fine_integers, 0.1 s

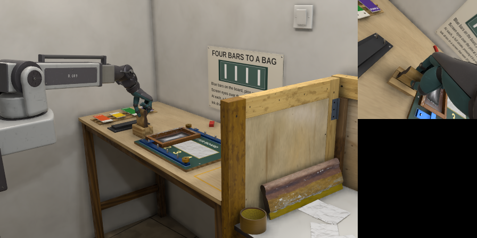R 632 220 107, -13 0 -99, 99 -2 -13, 11, tips 15 34 122, 24 59 122, 7 59 123, -8 28 65, -17 31 57. Base. Camera -258 -1422 645, 53 79 -29, 82 -57 -4
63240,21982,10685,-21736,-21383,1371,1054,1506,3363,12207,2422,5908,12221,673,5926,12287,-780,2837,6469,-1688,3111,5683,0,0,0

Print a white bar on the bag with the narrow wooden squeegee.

63289,21985,9361,-21736,-21387,1362,0,1714,4957,11613,2328,5375,12111,601,5193,11963,-795,2840,6324,-1637,3117,5750,-6,-6,1
